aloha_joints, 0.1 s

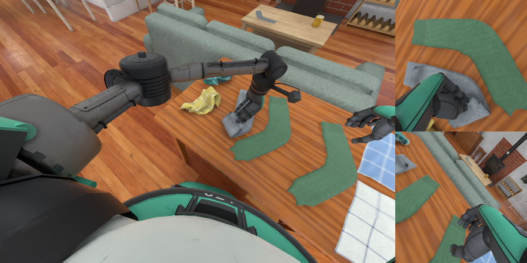R joints -20 61 28 124 55 -67 19, 431 -397 895, 0 0 -100, 100 -1 0, 44, tips 15 17 125, 21 76 125, 4 76 126, -13 77 121, -27 79 109. L joints 79 0 -87 64 74 -90 21, 443 -62 821, -49 46 -74, -54 50 67, 0, tips 14 -38 125, 22 -50 126, 3 -51 126, -13 -48 122, -28 -50 110. Torso joints 244. Base. Head 15 55. Camera 121 18 1277, 45 15 -88, 26 -97 -3
[1.382, 0.007, -1.516, 1.121, 1.298, -1.567, 0.368, 0.00, 0.014, -0.038, 0.125, 0.022, -0.050, 0.126, 0.003, -0.051, 0.126, -0.013, -0.048, 0.122, -0.028, -0.050, 0.110, -0.350, 1.057, 0.486, 2.163, 0.959, -1.163, 0.334, 0.46, 0.015, 0.017, 0.125, 0.021, 0.076, 0.125, 0.004, 0.076, 0.126, -0.013, 0.077, 0.121, -0.027, 0.079, 0.109, 0.244, 0.000, 0.000, 0.000, 0.261, 0.961]

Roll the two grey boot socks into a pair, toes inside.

[1.384, 0.065, -1.521, 1.223, 1.271, -1.501, 0.412, 0.21, 0.015, -0.023, 0.125, 0.022, -0.068, 0.127, 0.004, -0.066, 0.126, -0.013, -0.071, 0.122, -0.028, -0.070, 0.110, -0.350, 1.056, 0.489, 2.164, 0.960, -1.165, 0.333, 0.46, 0.015, 0.017, 0.125, 0.020, 0.076, 0.126, 0.004, 0.077, 0.126, -0.013, 0.077, 0.122, -0.028, 0.078, 0.109, 0.243, 0.000, 0.000, 0.000, 0.260, 0.961]
